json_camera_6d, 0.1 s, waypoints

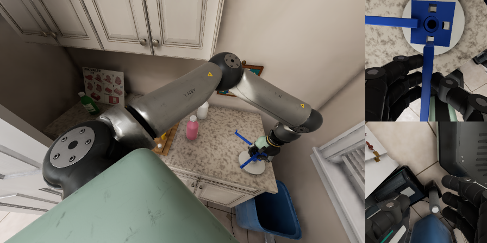R 238 965 621, 0 68 74, -71 -52 47, 40, tips 0 -30 145, 23 28 146, 0 28 146, -23 28 146. L 377 168 618, 4 58 81, 52 68 -51, 6, tips 0 13 144, 23 -11 146, 0 -10 146, -23 -10 147. Base. Head 45 48. Camera 1665, 0 -67 -74
{"right": {"position": [0.238, 0.965, 0.621], "rotation": [-0.702, 0.522, -0.484, -0.712, -0.520, 0.472], "gripper": 0.040, "thumb": [0.000, -0.030, 0.145], "index": [0.023, 0.028, 0.146], "middle": [0.000, 0.028, 0.146], "ring": [-0.023, 0.028, 0.146]}, "left": {"position": [0.377, 0.168, 0.618], "rotation": [0.853, -0.441, 0.279, 0.521, 0.681, -0.515], "gripper": 0.006, "thumb": [0.000, 0.013, 0.144], "index": [0.023, -0.011, 0.146], "middle": [0.000, -0.010, 0.146], "ring": [-0.023, -0.010, 0.147]}, "base": [0.000, 0.000, 0.000], "head": [0.780, 0.838]}

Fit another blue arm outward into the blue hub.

{"right": {"position": [0.238, 0.964, 0.621], "rotation": [-0.704, 0.529, -0.474, -0.710, -0.522, 0.472], "gripper": 0.040, "thumb": [0.000, -0.030, 0.145], "index": [0.023, 0.028, 0.146], "middle": [0.000, 0.028, 0.146], "ring": [-0.023, 0.028, 0.146]}, "left": {"position": [0.382, 0.169, 0.624], "rotation": [0.853, -0.441, 0.278, 0.520, 0.681, -0.515], "gripper": 0.000, "thumb": [0.000, -0.010, 0.132], "index": [0.023, 0.003, 0.140], "middle": [0.000, 0.004, 0.139], "ring": [-0.023, 0.005, 0.140]}, "base": [0.000, 0.000, 0.001], "head": [0.778, 0.838]}
